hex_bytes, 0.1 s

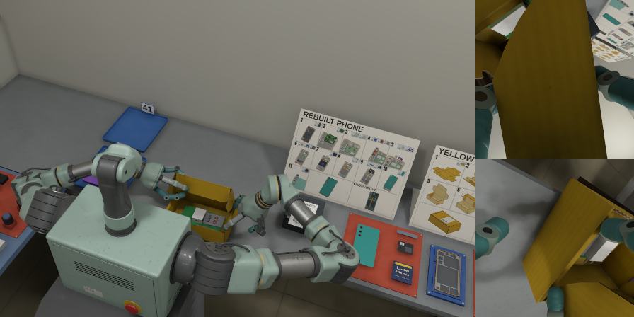R 73 1278 989, -45 88 15, -84 -48 27, 91, tips 0 -53 147, 46 27 146, -45 27 147. L -108 1214 1063, 91 40 -13, 18 -8 98, 37, tips 0 41 147, 17 -9 145, -17 -9 144. Base. Camera 2151, 4 71 71, 100 -6 0

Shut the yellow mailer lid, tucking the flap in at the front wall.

8017FE8068008008005D58008008008008008008008008007E98087FA800800800B8B800800800800800800800800800800800800
